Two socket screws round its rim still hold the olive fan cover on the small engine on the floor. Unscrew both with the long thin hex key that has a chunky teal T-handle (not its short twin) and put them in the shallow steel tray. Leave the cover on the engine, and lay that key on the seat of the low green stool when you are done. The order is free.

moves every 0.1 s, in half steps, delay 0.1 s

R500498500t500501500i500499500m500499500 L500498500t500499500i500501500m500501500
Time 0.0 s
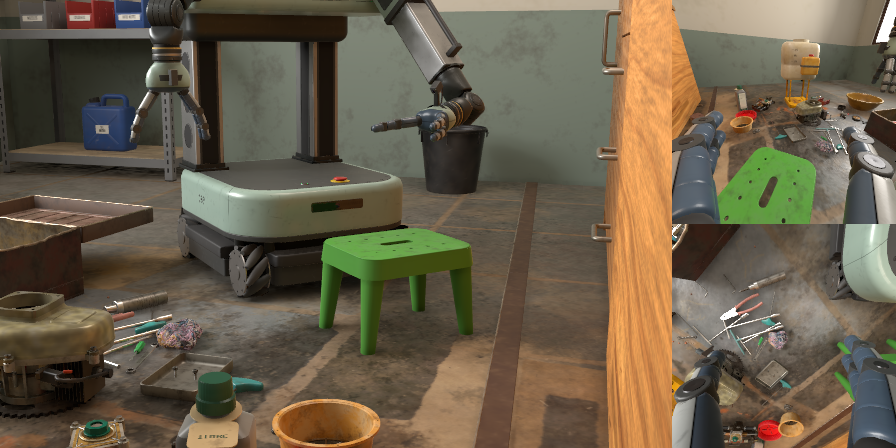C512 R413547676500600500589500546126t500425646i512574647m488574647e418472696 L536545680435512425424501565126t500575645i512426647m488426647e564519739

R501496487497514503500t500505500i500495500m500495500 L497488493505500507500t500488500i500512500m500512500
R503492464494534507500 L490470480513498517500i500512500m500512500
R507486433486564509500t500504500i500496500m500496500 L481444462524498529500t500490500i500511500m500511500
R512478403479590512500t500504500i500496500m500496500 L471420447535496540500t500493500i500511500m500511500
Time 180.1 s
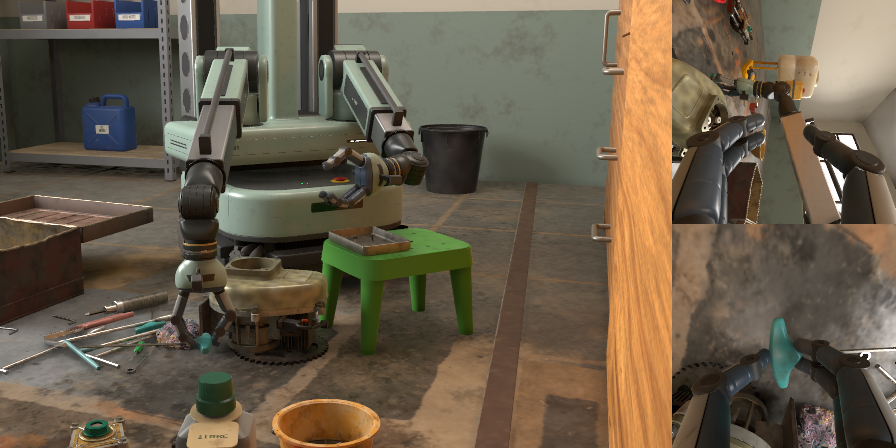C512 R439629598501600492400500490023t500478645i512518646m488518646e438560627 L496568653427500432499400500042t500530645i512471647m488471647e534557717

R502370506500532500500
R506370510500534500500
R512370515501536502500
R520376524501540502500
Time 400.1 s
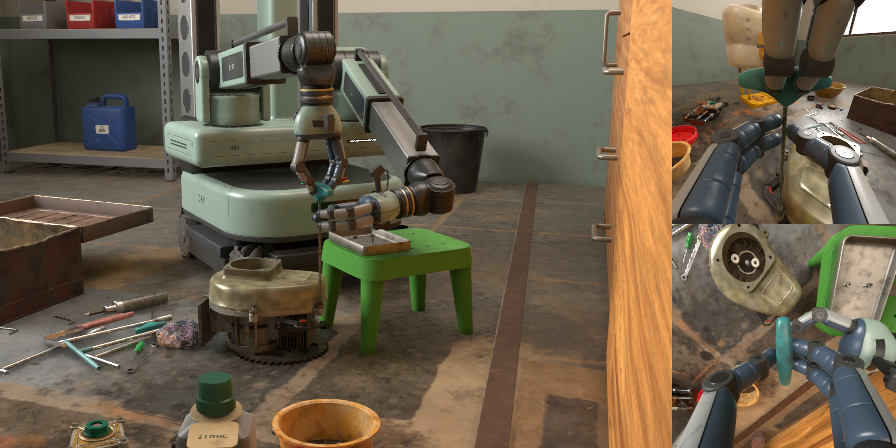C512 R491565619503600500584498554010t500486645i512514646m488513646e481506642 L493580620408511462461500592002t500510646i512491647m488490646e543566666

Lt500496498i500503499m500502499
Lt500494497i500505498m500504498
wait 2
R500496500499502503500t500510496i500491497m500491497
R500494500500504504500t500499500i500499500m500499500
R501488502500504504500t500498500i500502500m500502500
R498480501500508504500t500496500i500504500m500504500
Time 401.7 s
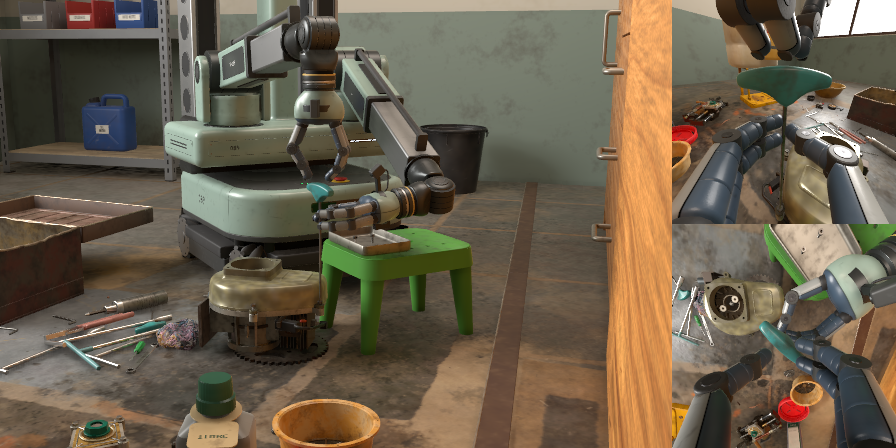C512 R491558619500600500593500463025t500478646i512520646m488521647e482501642 L493580620408511462461500592001t500509646i512492647m488491646e543566666

R500498500500646500500
R500498500500646500500
R501498502500644500500
R501498502500644500500
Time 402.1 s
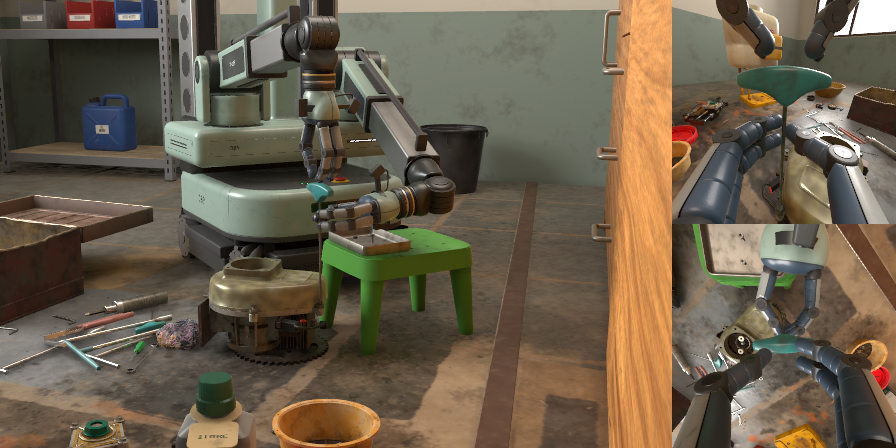C512 R491558619500600500536500407025t500478646i512520646m488521647e482501642 L493580620408511462461500592001t500509646i512492647m488491646e543565666

R501498502500644500500
R500498500500644500500
R500498500500644500500
R500502500500638500500
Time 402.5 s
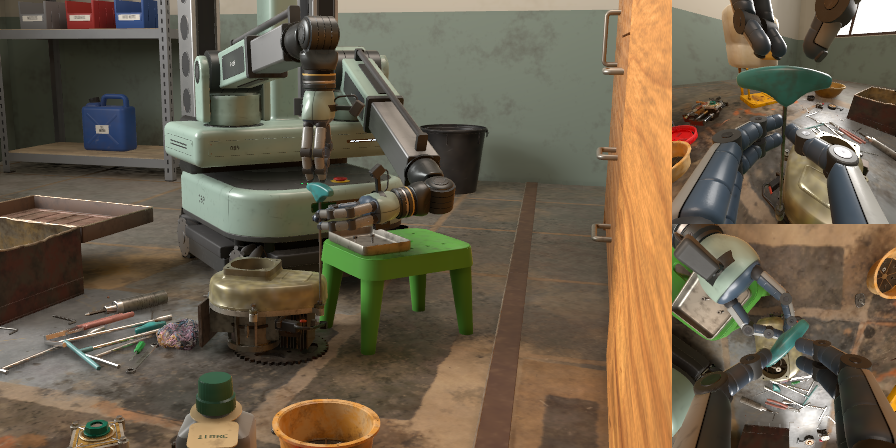C512 R491558619500600500457500410025t500478646i512520646m488521647e482501642 L493580620408511462461500592001t500509646i512492647m488491646e543565666

R500514500500612500500
R500526500500578500500
R500532500500544500500
R500532500500522500500
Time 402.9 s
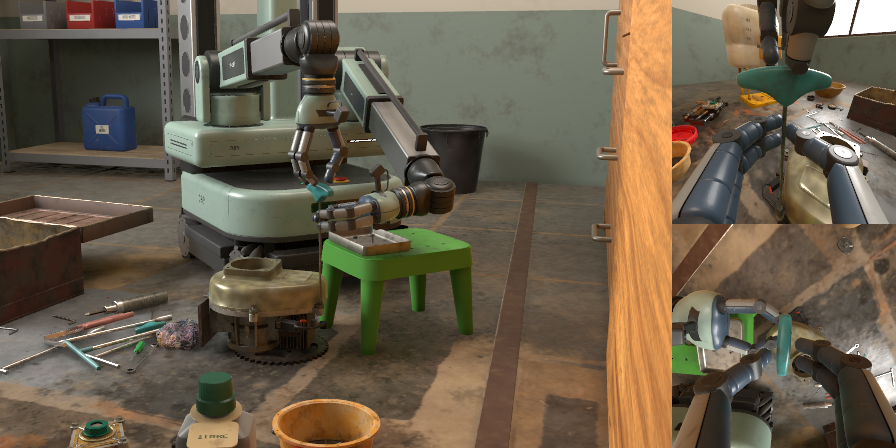C512 R491562619500600500417500444025t500478646i512520646m488521647e482504642 L493580620408511462461500592001t500509646i512492647m488491646e543565666

R500522500
hold
hold
hold
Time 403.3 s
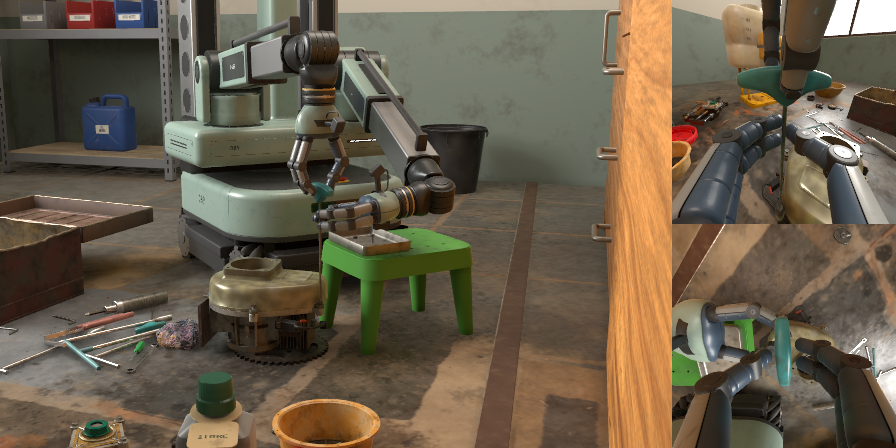C512 R491565619500600500415500447025t500478646i512520646m488521647e482506642 L493580620408511462461500592001t500509646i512492647m488491646e543565666

hold
Rt500506499i500495500m500494499 Lt500497499i500503499m500502500
Lt500501500i500501500m500501500
Rt500505500m500494500 Lt500502500i500498500m500498500
Rt500504500i500495500m500495500 Lt500503500i500497500m500497500
Rt500504500i500495500m500495500
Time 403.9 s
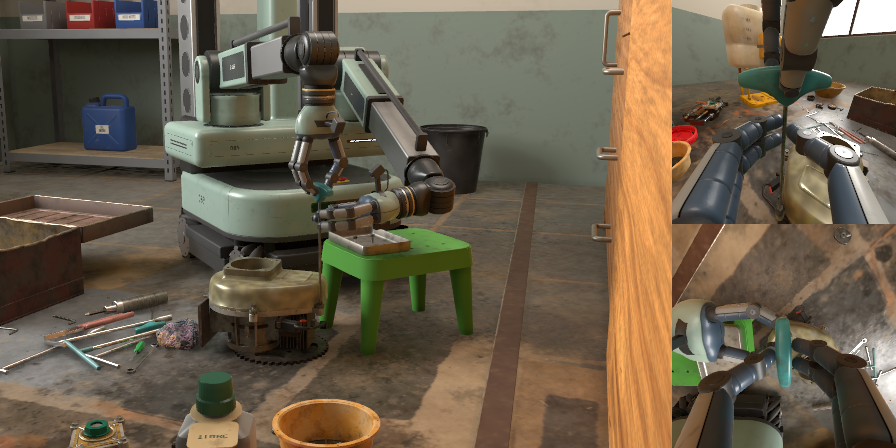C512 R491565619500600500415500447014t500484646i512515647m488515647e482506642 L493580620408511462461500592005t500511646i512490647m488490646e543565666

Rt500501500i500499500m500499500 Lt500501500m500500499
Rt500508497i500495498m500494498 Lm500501500
Rt500516493i500489495m500488495 Lm500500501
Rt500522489i500484493m500484492 Lm500500501
Rt500520490m500484493
R501496502498492501500t500521490i500484493m500483493
R501496502498478501500t500520490
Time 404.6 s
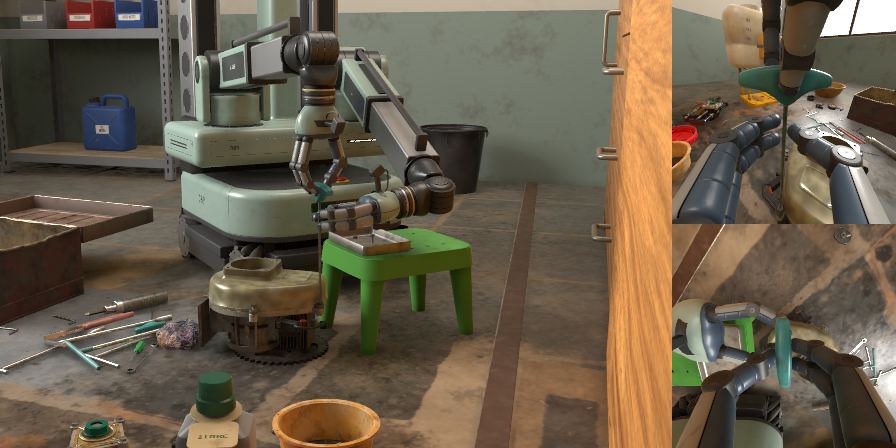C512 R491565619500600500416500446010t500486645i512514646m488513646e482506642 L493580620408511462461500592007t500513646i512489647m488489647e543566666

R500496500500448500500
R500498500500410500500
R500498500500380500500 Lm500499500
R500498500500364500500
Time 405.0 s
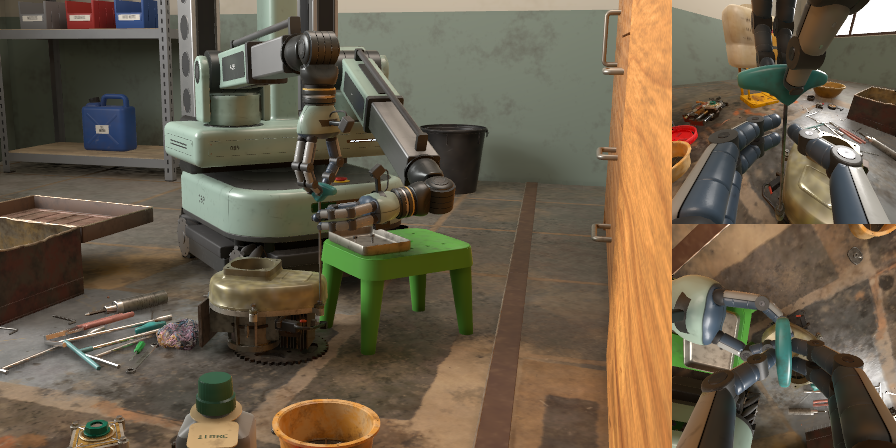C512 R491565619500600500437500422010t500486645i512514646m488513646e482506642 L493580620408511462461500592007t500513646i512489647m488489647e543566666

R500498500500358500500
R500498500500356500500
R500498500500354500500
R500498500500354500500
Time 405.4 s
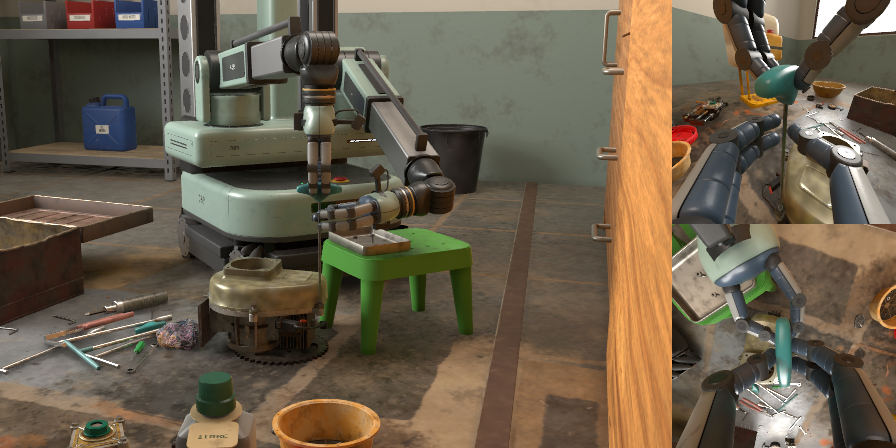C512 R491565619500600500512500401010t500486645i512514646m488513646e482506642 L493580620408511462461500592007t500513646i512489647m488488647e543566666

R500498500500354500500
R500498500500354500500
R500496500500354500500
R502496499500354500500
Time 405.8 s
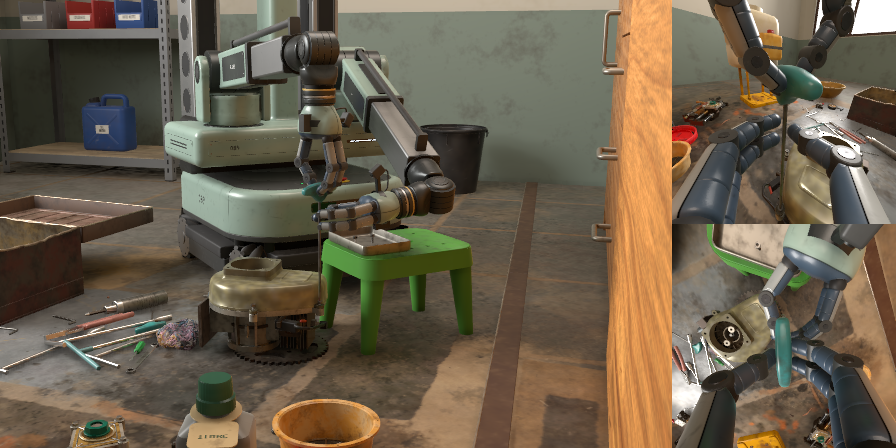C512 R491565619500600500581500441010t500486645i512514646m488513646e482506642 L493580620408511462461500592007t500513646i512489647m488488647e543566666

R502496499500356500500
R503498501500356500500
R501498502500372500500
R501498502500400500500
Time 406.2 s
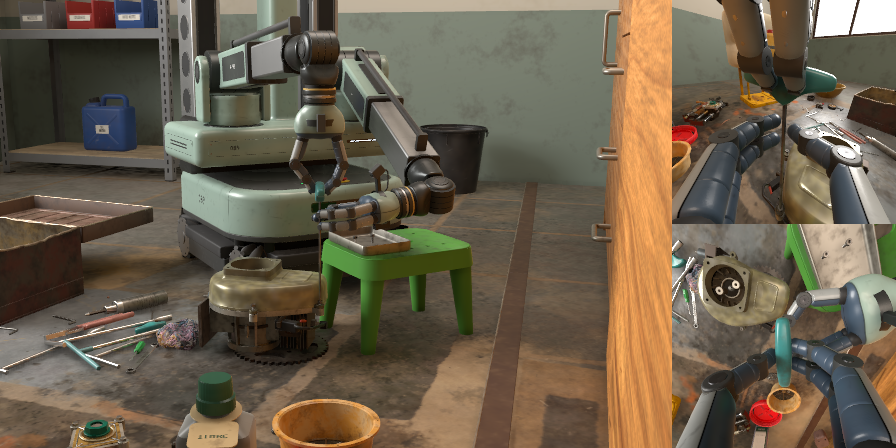C512 R491565619500600500596500527010t500486645i512513646m488513646e482506642 L493580620408511462461500592007t500513646i512489647m488488647e543566666

R500498500500434500500
hold
hold
hold
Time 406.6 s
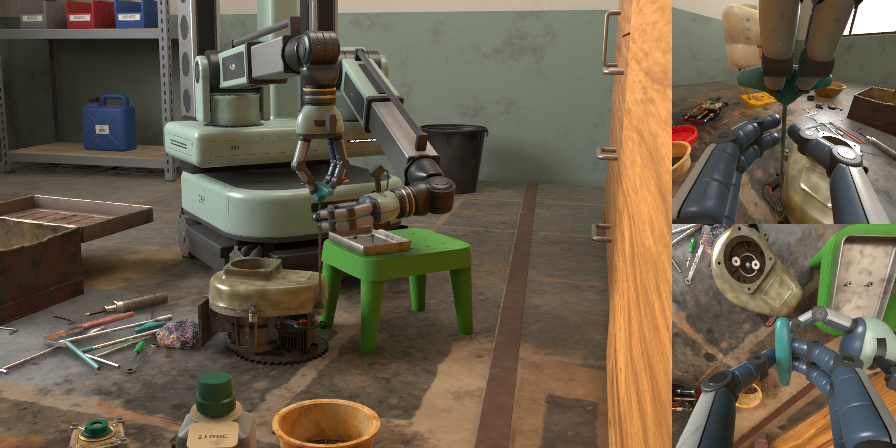C512 R491565619500600501584500553010t500486645i512513646m488513646e482506642 L493580620408511462461500592007t500513646i512489647m488488647e543566666

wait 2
R500498500498500501500 Lt500494500i500506500m500506500
hold
Lt500494499i500506499m500506499
Lt500497498i500503498m500503498
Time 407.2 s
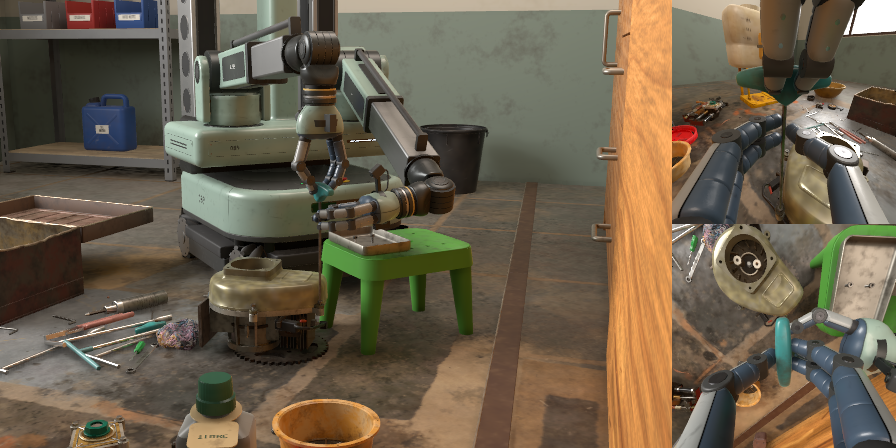C512 R491565619500600500584500554010t500486645i512513646m488513646e482506642 L493580620408511462461500592001t500509647i512491648m488491648e543565666

Lt500494496i500505497m500505497
hold
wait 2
R500496500500502500500t500515493i500488495m500487495
R500494500500504500500t500505498i500496499m500496499
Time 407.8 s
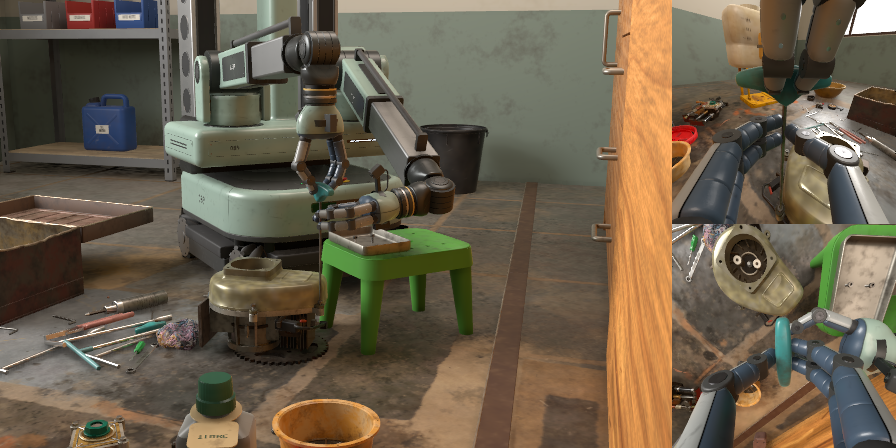C512 R492565619500600500584500554010t500486645i512513646m488513646e482506642 L493580620408511462461500592000t500509645i512492647m488491647e543566666

R500488500500506500500t500499500i500501500m500501500
R500480500500508500500t500497500i500503500m500503500
R500470500500520500500t500496500i500505500m500505500 L501498502
R500464500500538500500t500494500i500505500m500506499
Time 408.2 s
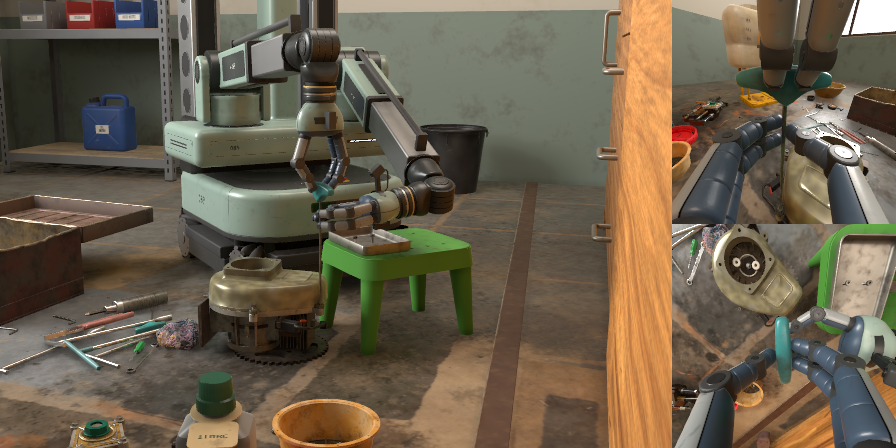C512 R492563619500600500586500551016t500483645i512516646m488516647e482505642 L493580620408511462461500592000t500509645i512492647m488491647e543565666

R501468502500572500500t500496500
R499476503500604500500m500502500
R499488503500628500500
R500494500500638500500
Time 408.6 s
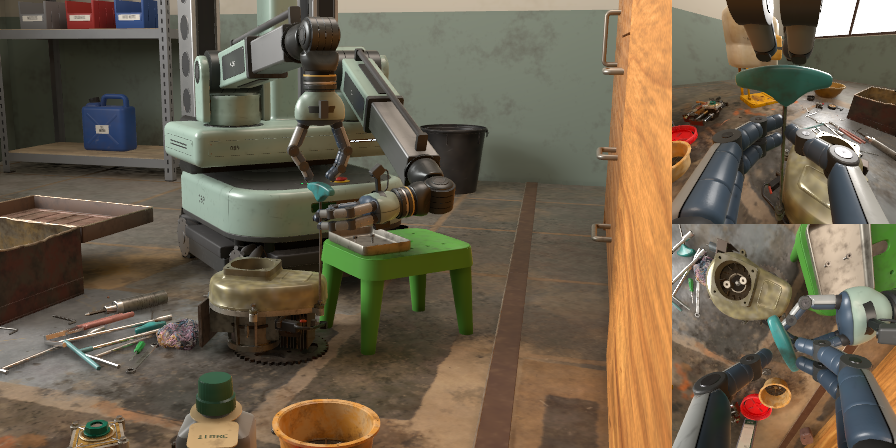C512 R491558619500600500600500501025t500479645i512520647m488521647e482501642 L493580620408511462461500592000t500509645i512492647m488492647e543565667

R500496500500642500500
R500498500500644500500
R498498501500644500500
R498498501500644500500
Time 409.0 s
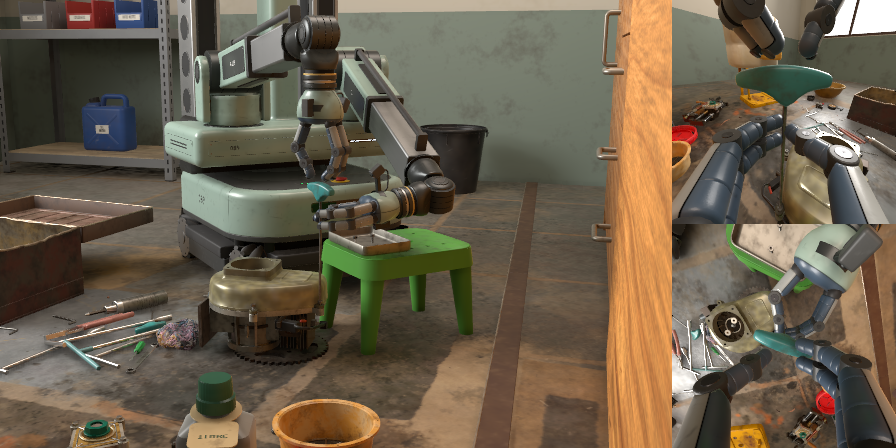C512 R491558619500600500577500436025t500479645i512520647m488520647e482500642 L493580620408511462461500592000t500509645i512492647m488492647e543565667

R498498501500644500500
R500498500500644500500
R500498500500644500500
R500498500500644500500
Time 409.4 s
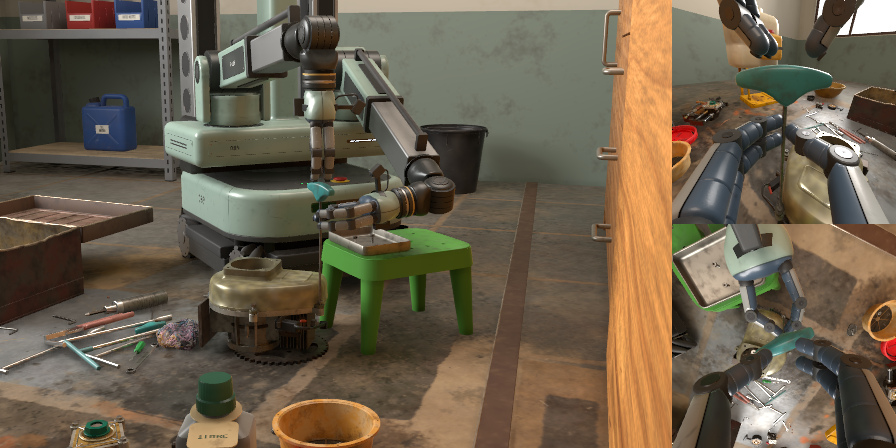C512 R491558619500600500506500400025t500479645i512520647m488520647e482500642 L493580620408511462461500592000t500509645i512492647m488492647e543565667

R500500500500644500500
R500502500500638500500
R500514500500610500500
R500524500500576500500
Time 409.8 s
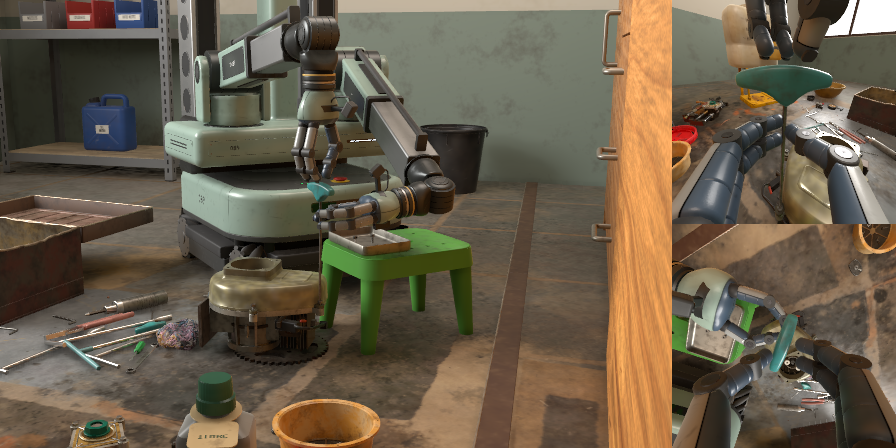C512 R491559619500600500428500431025t500479645i512520647m488520647e482501642 L493580620408511462461500592000t500509645i512492647m488492647e543565667

R500532500500544500500
R500532500500522500500
hold
R501510502
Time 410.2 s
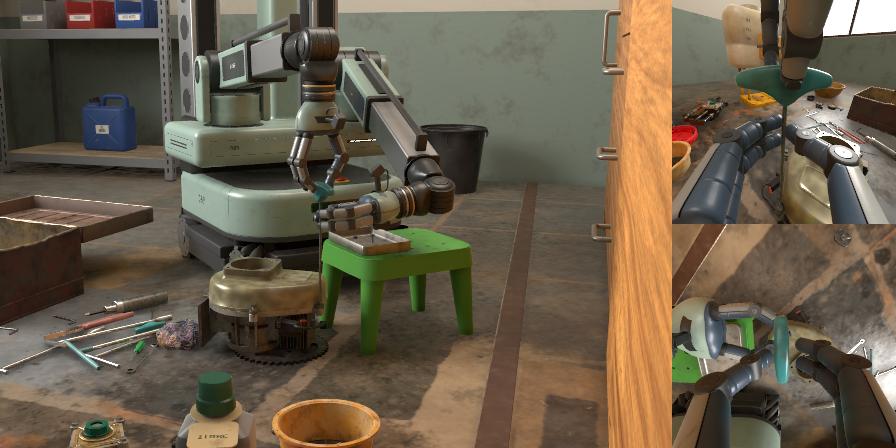C512 R491564619500600500416500446025t500479645i512520647m488520647e482505642 L493580620408511462461500592000t500509645i512492647m488492647e543565667

hold
hold
hold
Rt500504500i500495500m500495500 Lt500496499i500503499m500503499
Lt500499500i500501500m500501500
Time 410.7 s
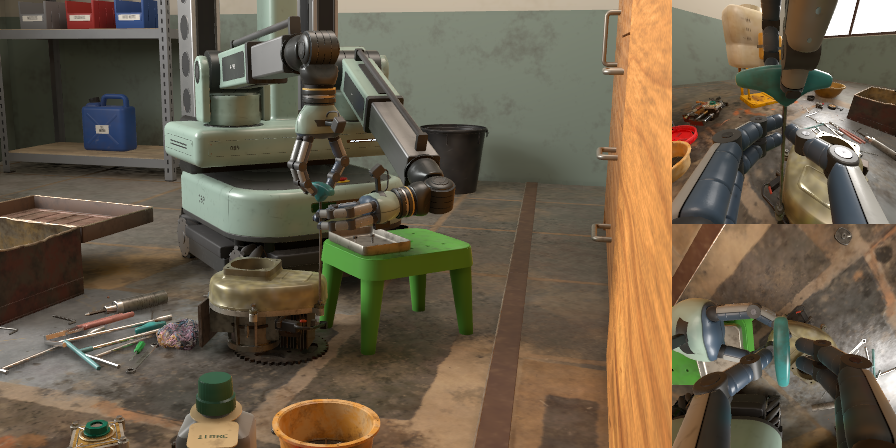C512 R491565619500600500416500446024t500479645i512520647m488520647e482506642 L493580620408511462461500592000t500509645i512492647m488491647e543565667

Rt500504500i500495500m500495500 Lt500501500i500499500m500499500
Rt500504500i500495500m500495500 Lt500502500i500497500m500497500
Rt500504500i500495500m500495500
Rt500499500i500498500m500495500
Rt500504499i500497499m500497499
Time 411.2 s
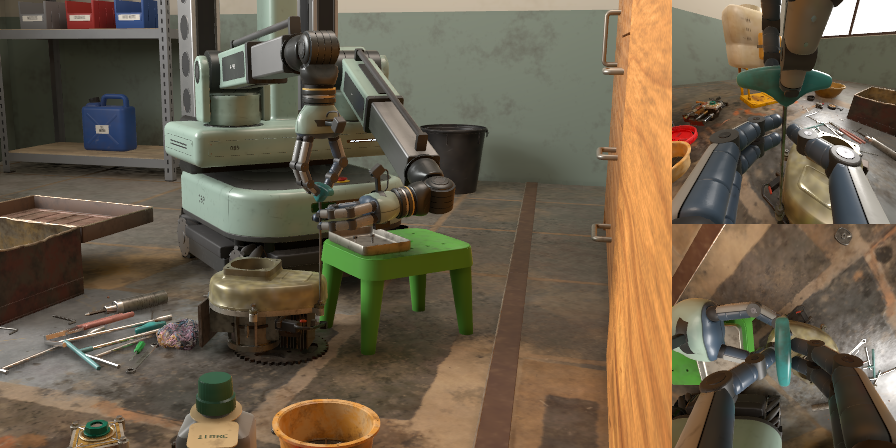C512 R491565619500600500416500446014t500483646i512514647m488513647e482506642 L493580620408511462461500592006t500512646i512489647m488489647e543565667

Rt500513495i500491496m500492496 Lt500501500
Rt500521491i500486494m500487494
Rt500521490i500484493m500485493
R500498500500498500500t500521490i500483493m500484493
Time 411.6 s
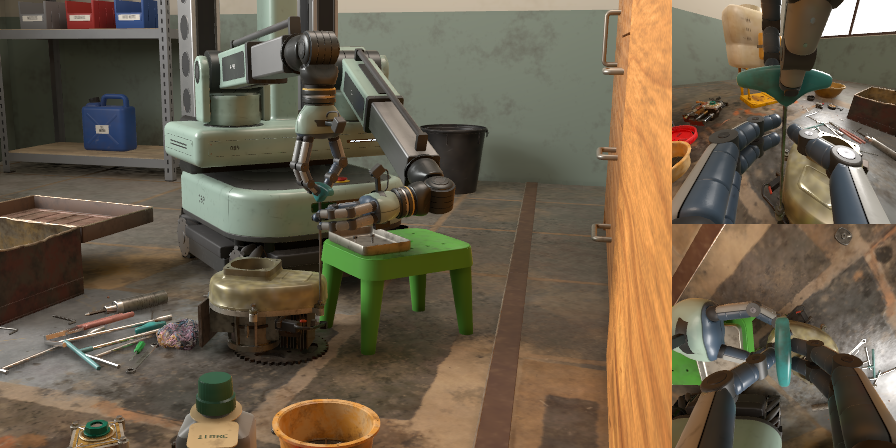C512 R491565619500600500416500446011t500485645i512513646m488513647e482506642 L493580620408511462461500592007t500512646i512489647m488488647e543565667

R500498500500486500500
R499498498500466500500
R499498498500428500500
R499498498500394500500
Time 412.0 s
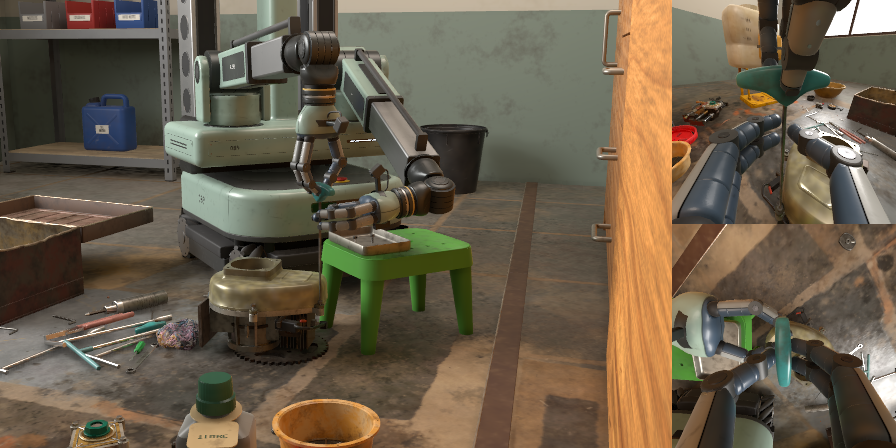C512 R491565619500600500426500433010t500485645i512513646m488513646e482506642 L493580620408511462461500592007t500512646i512489647m488488647e543565667

R499498498500370500500
R499496498500360500500
R500496500500356500500
R500496500500356500500
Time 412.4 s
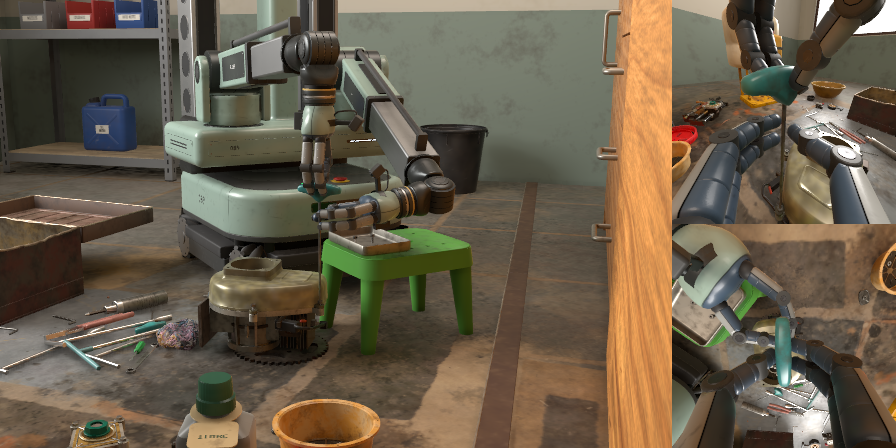C512 R491565619500600500482500402010t500485645i512513646m488513646e482506642 L493580620408511462461500592007t500512646i512489647m488488647e543565667

R502498499500356500500
R502498499500356500500
R503498501500354500500
R503498501500354500500
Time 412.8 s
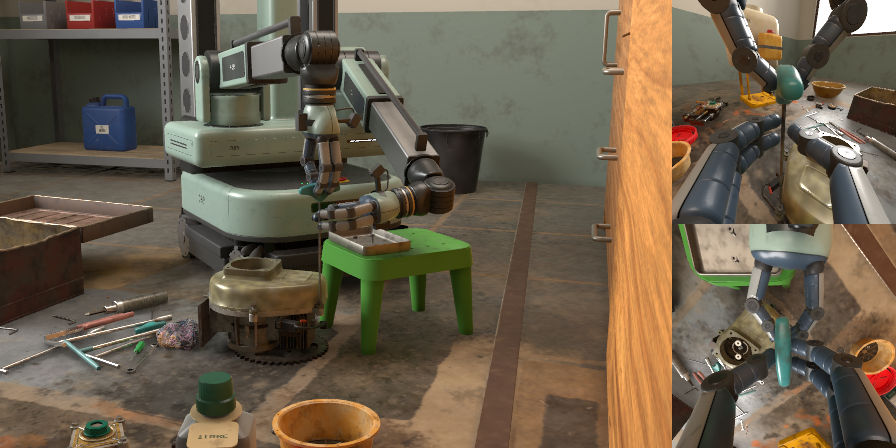C512 R491565619500600500559500420010t500485645i512513646m488513646e482506642 L493580620408511462461500592007t500512646i512489647m488488647e543565667

R503498501500354500500
R503498501500356500500
R503498501500356500500
R501498504500360500500
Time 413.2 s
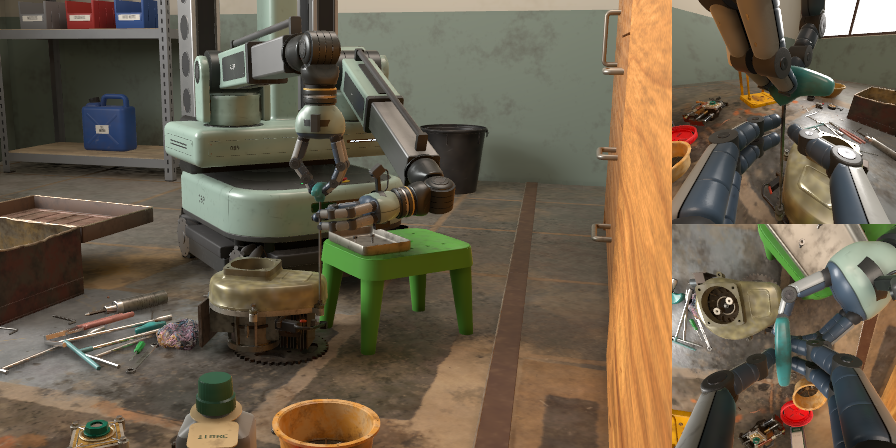C512 R492565619500600500600500499010t500485645i512513646m488513646e483506642 L493580620408511462461500592007t500512646i512489647m488488647e543565667

R501496504500384500500
R501496502500416500500
R500498500500452500500
R500498500
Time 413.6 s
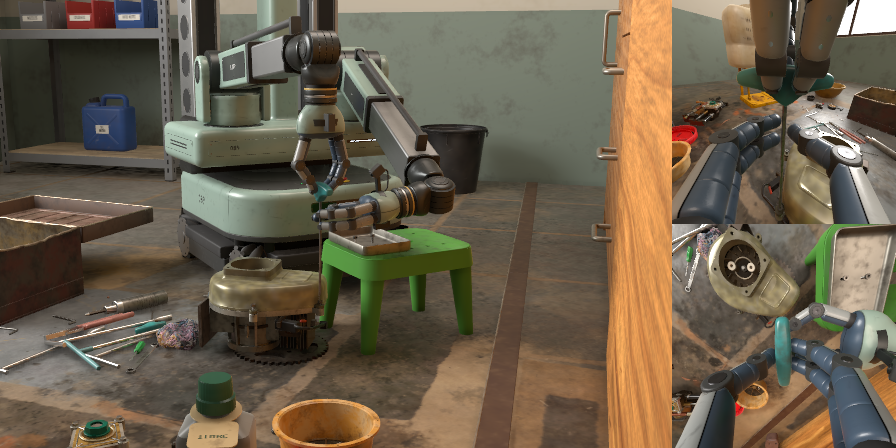C512 R492565619500600500586500551010t500485645i512513646m488513646e483506642 L493580620408511462461500592007t500512646i512489647m488488647e543565667

hold
hold
hold
Lt500494500i500506500m500506500
hold
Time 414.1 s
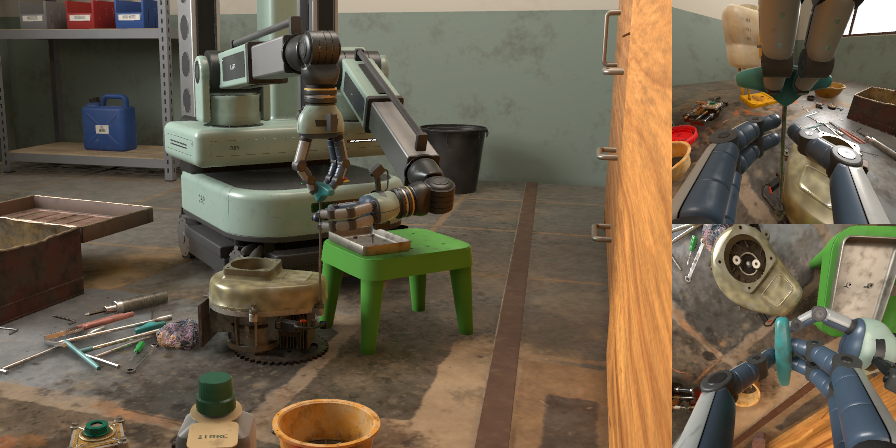C512 R492565619500600500584500554010t500485645i512513646m488513646e483506642 L493580620408511462461500592007t500512646i512489647m488489647e543565667

Lt500494500i500506500m500506500
Lt500497498i500503498m500502498
Lt500494496i500505497m500505497
hold
hold
Li500504498
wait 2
R500496500500502500500t500511496i500492497m500492497
R500494500500504500500t500499500i500499500m500499500
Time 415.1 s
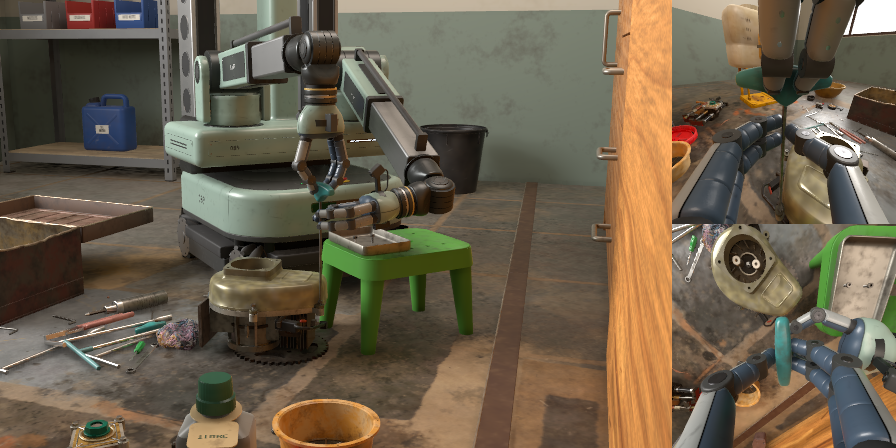C512 R492565619500600500584500554010t500485645i512513646m488513646e483506642 L493580620408511462461500592000t500509645i512492647m488491647e543565666

R500488500t500498500i500502500m500502500
R500480500498508501500t500496500i500504500m500504500
R500470500498520501500t500495499i500506499m500507499
R500464500500538500500t500496500i500506500
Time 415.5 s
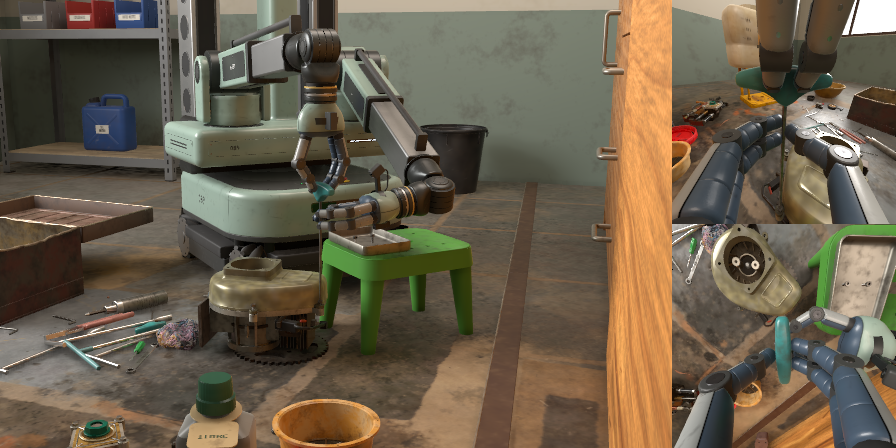C512 R492563619500600500586500551017t500482645i512516647m488516647e483504642 L493580620408511462461500592000t500509645i512492647m488491647e543565667

R500468500500572500500i500503500m500504500 L500498500
R498478501500606500500m500501500
R498488501500630500500
R498494501500640500500
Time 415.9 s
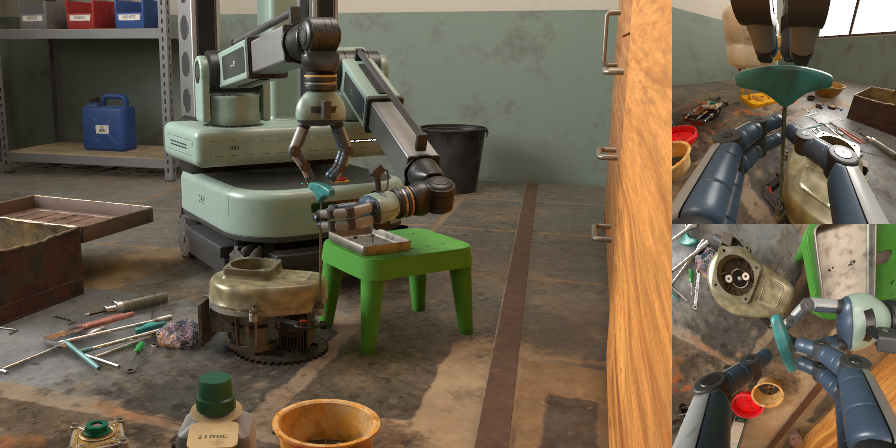C512 R492559619500600500599500511025t500478645i512520647m488521646e483501642 L493580620408511462461500592000t500509645i512492647m488491647e543566666

R498496501500642500500
R498498501500642500500
R498498501500644500500
R498498501500644500500
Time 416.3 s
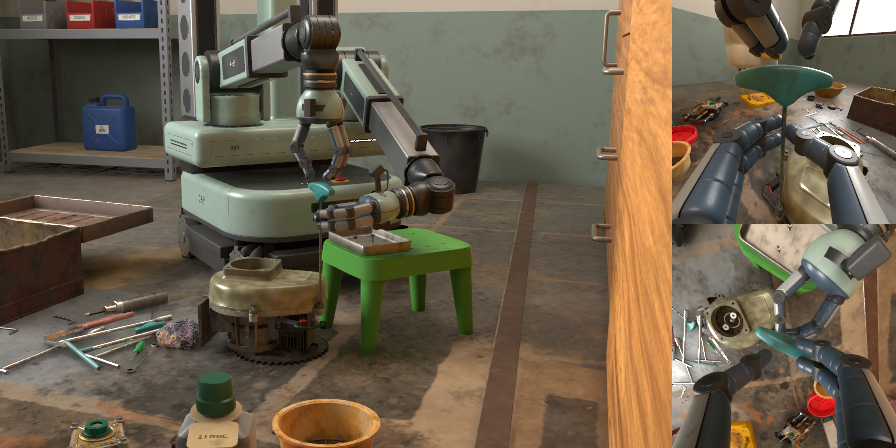C512 R491558619500600500577500436025t500478645i512520647m488520646e482500642 L493580620408511462461500592000t500509645i512492647m488491647e543565666

R498498501500644500500
R498498501500644500500
R497498499500644500500
R499498498500644500500
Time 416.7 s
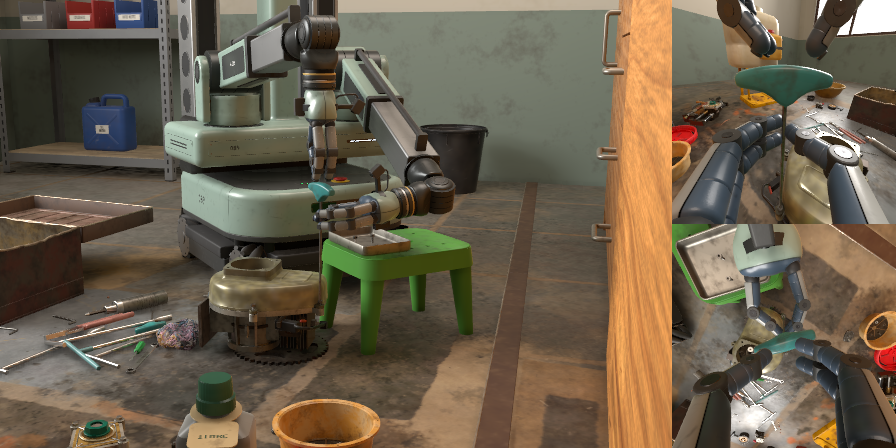C512 R491558619500600500516500401025t500478645i512520647m488520646e482500642 L493580620408511462461500592000t500509645i512492647m488491647e543565666

R500500500500644500500
R500502500500638500500
R501514502500610500500
R500524500500576500500
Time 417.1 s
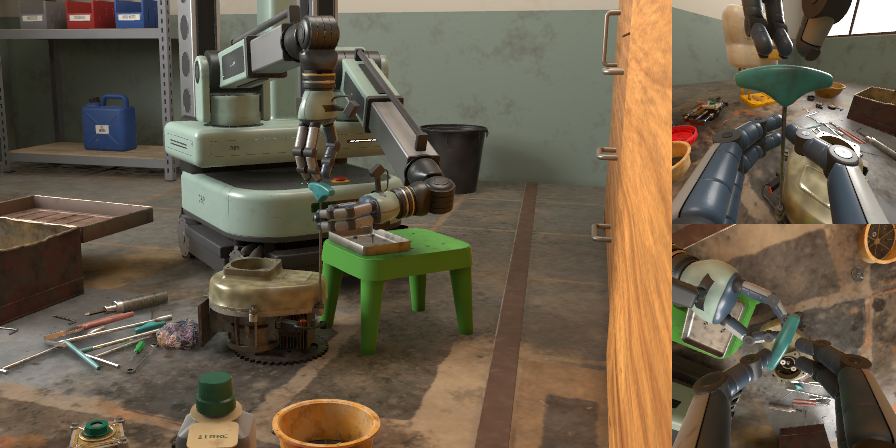C512 R491559619500600500433500426025t500478645i512520647m488520646e482501642 L493580620408511462461500592000t500509645i512492647m488491647e543565666

R500532500500544500500
R500532500498522501500
R500522500498510501500
hold
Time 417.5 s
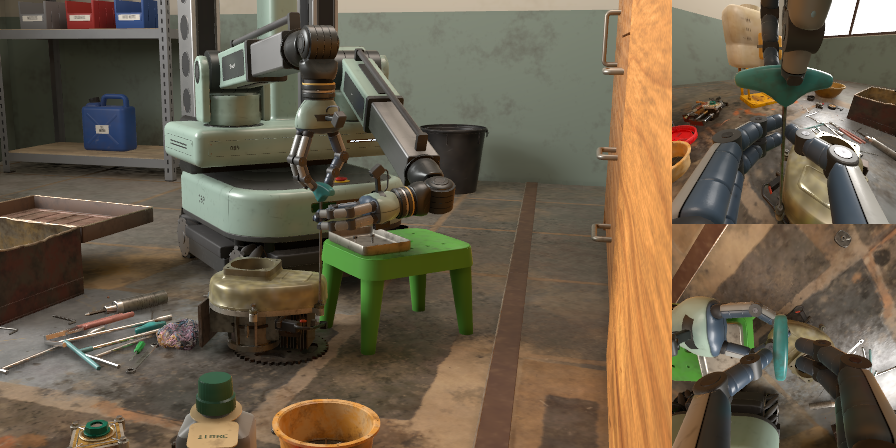C512 R491564619500600500416500446025t500478645i512520647m488520646e482505642 L493580620408511462461500592000t500509645i512492647m488491647e543565666

hold
hold
hold
Rt500505500i500495500m500496500 Lt500498499i500502499m500502499
Lt500499500i500501500m500501500
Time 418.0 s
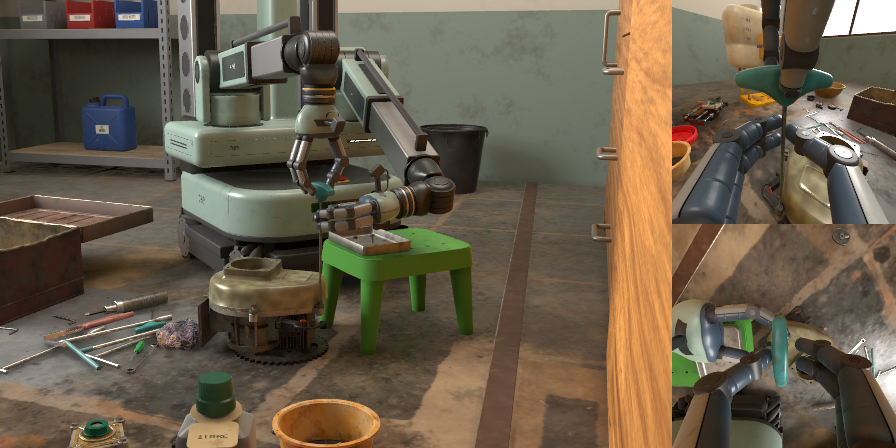C512 R491565619500600500415500447024t500479645i512520647m488520646e482506642 L493580620408511462461500592000t500509645i512492647m488491647e543565666

Rt500505500i500495500m500496500 Lt500502500i500498500m500498500
Rt500499500i500495500m500496500 Lt500502500i500497500m500497500
Ri500495500m500496500
Ri500495500m500496500
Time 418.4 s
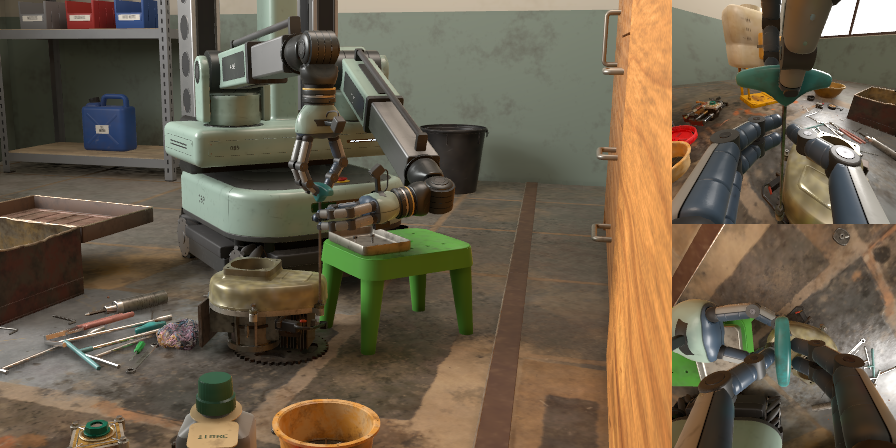C512 R491565619500600500415500447016t500481646i512513647m488515646e482506642 L493580620408511462461500592005t500511646i512489647m488489647e543565666

Ri500495500m500496500 Lt500501500
Ri500500499m500495500
hold
Ri500501500m500495500
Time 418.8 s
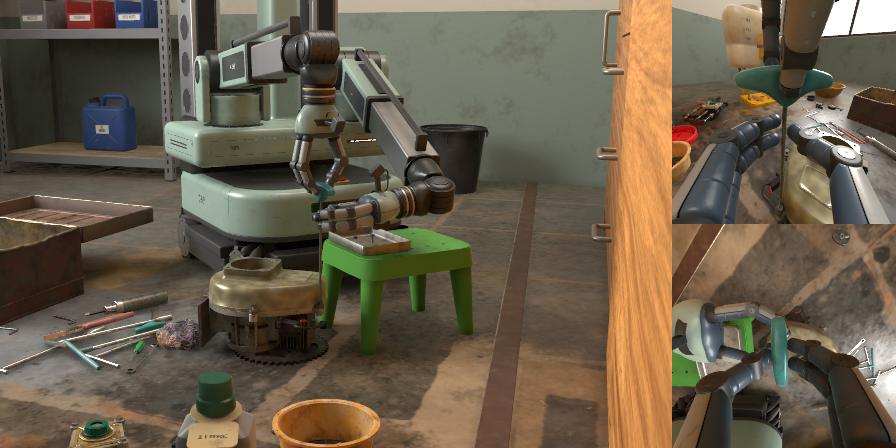C512 R491565619500600500415500447014t500479646i512512646m488511647e482506642 L493580620408511462461500592007t500512646i512489647m488488647e543565666

Rt500505498i500496499m500497499
Rt500514495i500490497m500492496
Rt500521491i500485494m500487493
Rt500521490i500484493m500485492
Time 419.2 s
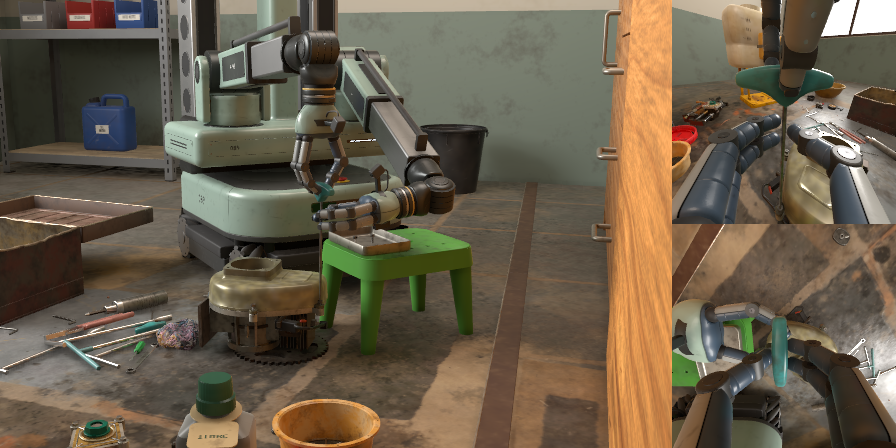C512 R491565619500600500415500447011t500482645i512510646m488509646e482506642 L493580620408511462461500592007t500512646i512489647m488488647e543565666

R500498500500492500500t500521491
R500498500500478500500t500520491
R500498500500448500500
R499498498500410500500
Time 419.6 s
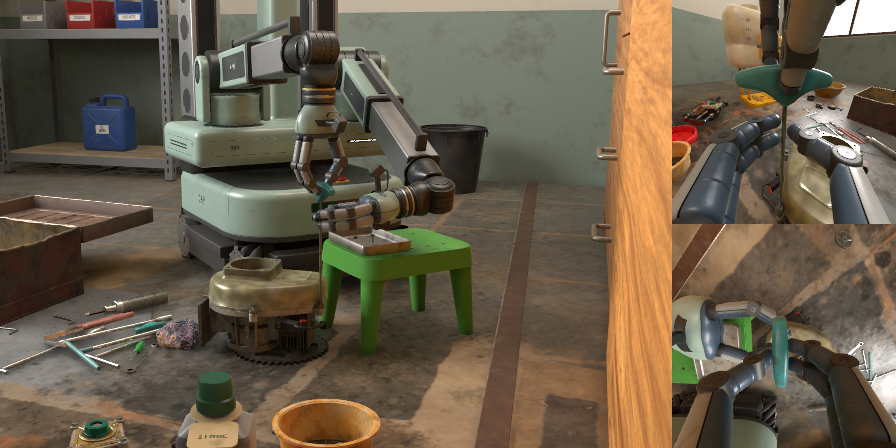C512 R491565619500600500422500438010t500482645i512510646m488509646e482506642 L493580620408511462461500592007t500512646i512489647m488488647e543565666

R499496496500380500500
R499496496500364500500
R501496497500358500500
R501498497500356500500
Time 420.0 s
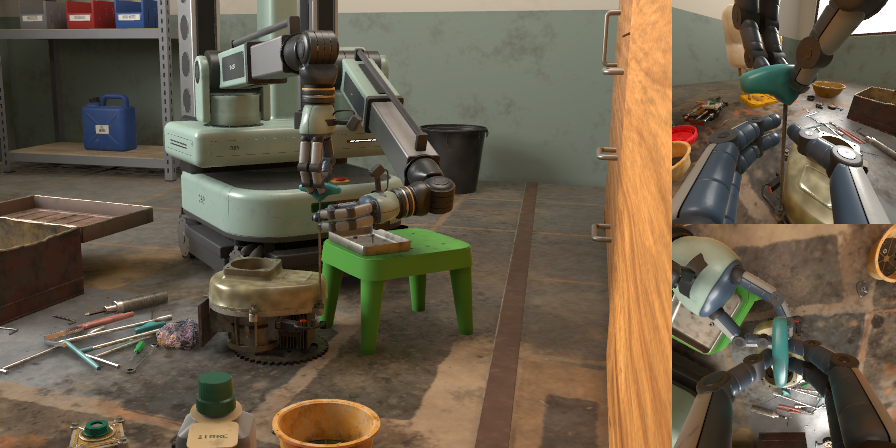C512 R491565618500600500481500402010t500482645i512510646m488509646e482506642 L493580620408511462461500592007t500512646i512489647m488488647e543565666

R502498499500354500500
R502498499501354502500
R504498500501354502500
R504498500500354500500
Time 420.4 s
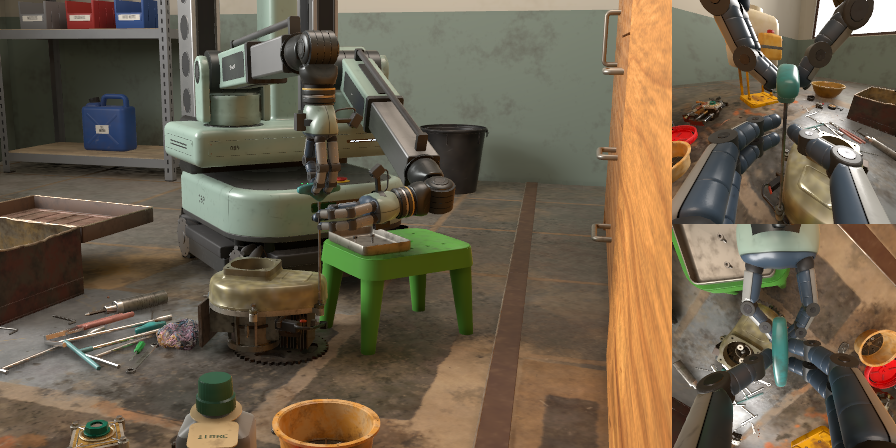C512 R491565618500600500551500414010t500482645i512510646m488509646e482506642 L493580620408511462461500592007t500512646i512489647m488488647e543565666

R505498502500354500500
R503498503500356500500
R504498505500356500500
R502496506500356500500
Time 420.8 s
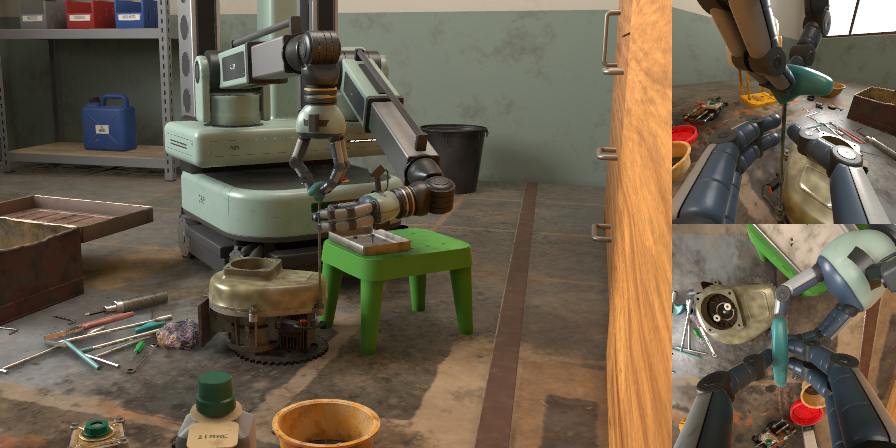C512 R492565619500600500599500488010t500482645i512510646m488509646e483506642 L493580620408511462461500592007t500512646i512489647m488488647e543565666

R502496506500370500500
R501496504498400501500
R501498502498434501500
hold
